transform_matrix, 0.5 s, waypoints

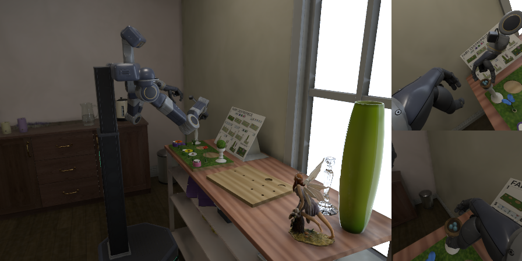R 514 213 199, -27 50 -82, 79 61 11, 67, tips 15 5 124, 24 87 126, 6 88 125, -10 41 64, -22 40 59. L 402 301 333, 34 -4 -94, -93 11 -34, 28, tips 15 -26 124, 23 -68 125, 6 -69 125, -10 -41 66, -21 -39 59. Base. Camera -204 -1652 638, 34 90 -25, 93 -36 -2
right matrix: -0.555 0.785 -0.274 0.514 0.617 0.610 0.498 0.213 0.558 0.108 -0.823 0.199; gripper: 0.067; thumb: 0.015 0.005 0.124; index: 0.024 0.087 0.126; middle: 0.006 0.088 0.125; ring: -0.010 0.041 0.064; little: -0.022 0.040 0.059
left matrix: -0.121 -0.933 0.338 0.402 -0.993 0.114 -0.042 0.301 0.001 -0.341 -0.940 0.333; gripper: 0.028; thumb: 0.015 -0.026 0.124; index: 0.023 -0.068 0.125; middle: 0.006 -0.069 0.125; ring: -0.010 -0.041 0.066; little: -0.021 -0.039 0.059
base: 0.000 0.000 0.000

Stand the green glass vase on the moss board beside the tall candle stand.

right matrix: -0.313 0.933 -0.178 0.534 0.540 0.330 0.774 0.067 0.781 0.146 -0.607 0.307; gripper: 0.068; index: 0.024 0.088 0.126; ring: -0.010 0.041 0.066; little: -0.021 0.039 0.059
left matrix: -0.121 -0.933 0.338 0.402 -0.993 0.114 -0.041 0.301 -0.001 -0.341 -0.940 0.333; thumb: 0.015 -0.025 0.124; ring: -0.010 -0.041 0.065
